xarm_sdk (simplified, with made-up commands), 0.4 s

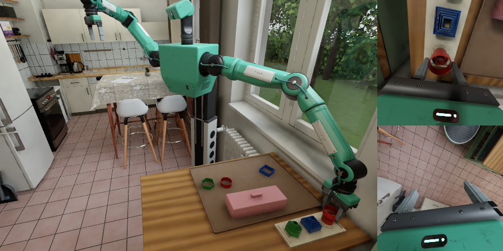R 396 -419 709, 0 0 -100, 0 100 0, 110. L 218 910 83, -1 0 -100, -58 -81 1, 50. Base. Camera 996 850 757, -66 -60 -45, -66 75 -2
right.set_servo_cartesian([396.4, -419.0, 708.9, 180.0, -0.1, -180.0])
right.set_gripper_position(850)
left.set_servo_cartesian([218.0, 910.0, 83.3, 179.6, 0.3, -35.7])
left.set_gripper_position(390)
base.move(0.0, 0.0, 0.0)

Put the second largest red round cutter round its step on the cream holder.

right.set_servo_cartesian([396.7, -418.6, 709.0, 179.9, -0.1, -180.0])
left.set_servo_cartesian([217.9, 909.6, 45.7, 179.6, 0.3, -35.7])
left.set_gripper_position(347)
